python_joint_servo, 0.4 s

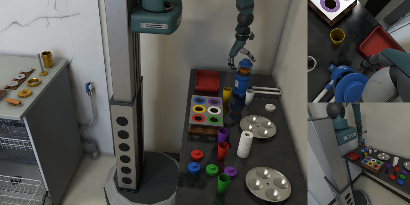R joints -22 57 110 13 -158, 484 144 1026, 60 0 -80, -80 -1 -60, 86, tips 16 -3 125, 22 98 125, 4 99 126. Torso joints 964. Camera 243 -1271 1766, -13 80 -58, 99 16 0
arm.servo_j([-0.387, 1.003, 1.914, 0.228, -2.762])
arm.gripper.move(0.086)
arm.move_thumb(0.016, -0.003, 0.125)
arm.move_index(0.022, 0.098, 0.125)
arm.move_middle(0.004, 0.099, 0.126)
torso.move(0.964)

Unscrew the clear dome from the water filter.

arm.servo_j([-0.406, 1.010, 1.892, 0.236, -2.509])
arm.gripper.move(0.088)
arm.move_thumb(0.016, -0.005, 0.124)
